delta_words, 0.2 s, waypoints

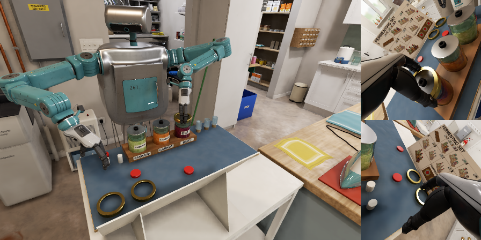R -288 455 508, 0 100 0, 91 -1 -42, 96, tips 15 -12 123, 21 101 126, 4 106 125. L 26 431 812, 1 100 0, -7 0 100, 83, tips 15 3 125, 21 -95 126, 4 -95 126. Base. Camera 1480, 2 49 87, 100 -4 0

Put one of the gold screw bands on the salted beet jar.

R right 1 up 1t500499500i500504499m500499500 L right 1 down 1 away 1 tipaway 1 cw 19 tipleft 1 close 14t500490502i500507501m500503500 B500501500
